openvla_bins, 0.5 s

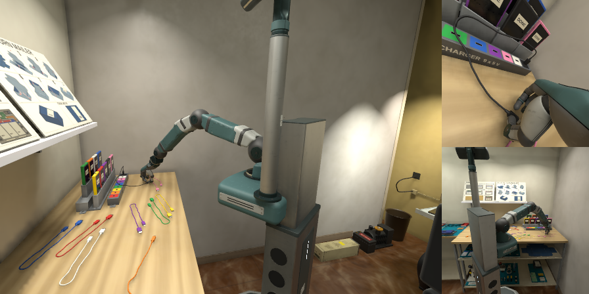R -452 219 1328, -1 97 23, -86 -13 50, 7, tips 17 29 110, 18 59 108, 7 44 74. Base. Camera 501, 3 -98 -20

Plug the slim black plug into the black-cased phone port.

128 128 128 128 128 128 9 128 131 126 128 129 128 128 128 128 128 128 128
